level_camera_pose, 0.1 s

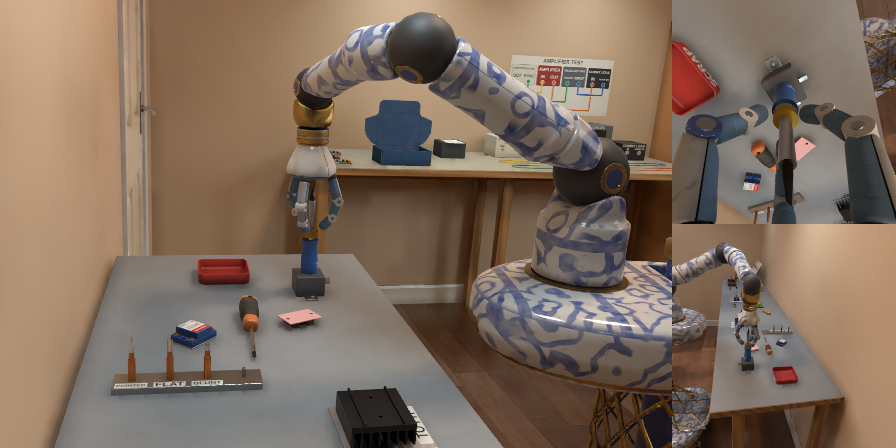R -32 319 1261, 1 100 0, 69 -1 -72, 36, tips 0 -26 147, 22 13 147, -22 13 147. Base. Camera 458, 1 25 97, 100 -5 0
R492580565501600500569499428036t500500500i500500500m500500500 B500500500

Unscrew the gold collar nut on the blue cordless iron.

R492583565500600500560500420037
